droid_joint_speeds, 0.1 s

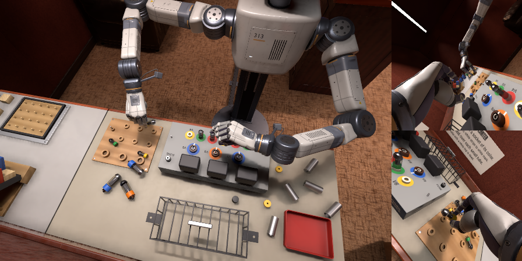R joints 67 99 -75 115 93 -36 -8, 469 -438 127, 16 1 -99, 92 37 15, 6, tips 15 31 125, 15 59 127, 7 45 64, -10 43 57, -22 41 52. L joints 64 22 -64 89 129 -44 -79, 511 -128 205, 9 -74 -67, 33 65 -68, 24, tips 15 -20 124, 15 -74 125, 6 -43 74, -10 -40 66, -21 -39 60. Torso joints 662. Base. Camera 837 -103 854, -45 -14 -88, -23 97 -4

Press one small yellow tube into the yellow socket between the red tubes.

[0.11, -0.60, 0.35, 0.36, -0.98, -0.79, 1.78, 1.00, 0.000, 0.000, 0.000, 0.000, 0.000, 0.000, 0.000, 0.000, 0.000, 0.000, 0.000, 0.000, -0.002, 0.010, 0.000, -0.59, 0.05, 0.62, 0.10, 0.33, 0.22, -0.40, 0.75, 0.000, 0.000, 0.000, 0.000, 0.000, 0.000, 0.000, 0.000, 0.000, 0.000, 0.000, 0.000, 0.000, 0.000, 0.000, -0.001, 0.000, 0.000, 0.00]
